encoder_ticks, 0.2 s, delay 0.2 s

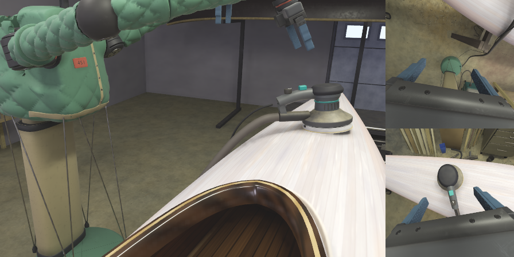R joints 105 23 -88 67 -94 78 -159, 1040 -67 1370, 44 13 -89, 40 -92 6, 110. L joints 127 45 -102 105 -62 98 -121, 696 198 1429, 0 0 -100, 0 -100 0, 110. Torso joints 769. Camera 1158 -1138 1461, -38 86 -33, 91 41 1
3240,2308,1049,2811,982,2936,240,110,3496,2564,888,3243,1348,3159,671,110,769

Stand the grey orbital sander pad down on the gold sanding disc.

3245,2309,1052,2814,985,2942,241,110,3496,2564,889,3244,1348,3159,672,110,769
